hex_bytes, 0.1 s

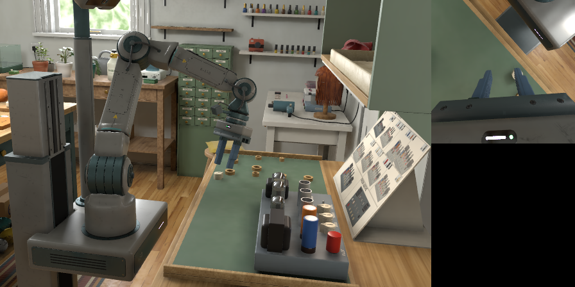R 41 424 1275, -24 94 -24, -69 0 72, 40. Base. Camera 496, 1 28 96, 100 -4 0

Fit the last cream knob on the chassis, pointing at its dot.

7F985C82F7DB7F18A1A1D800800800
